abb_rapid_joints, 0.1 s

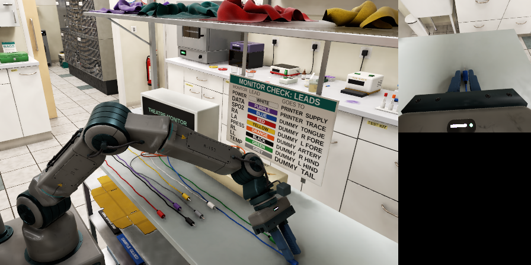R joints 63 39 31 85 -74 51 91, 489 -543 891, 3 -71 -71, -100 -3 0, 19. Torso joints 351. Base. Camera -20 -827 1437, 56 72 -40, 79 -61 1
MoveAbsJ [62.8,38.7,31.4,84.6,-74.0,50.9,91.3], vmax, fine, tool0;
g_MoveTo 18.6;
Set_torso [351.4];
Set_base [0.0,0.0,0.0];

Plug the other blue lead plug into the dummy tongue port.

MoveAbsJ [62.6,39.0,31.0,84.9,-74.5,50.5,92.0], vmax, fine, tool0;
Set_base [0.2,0.0,0.0];
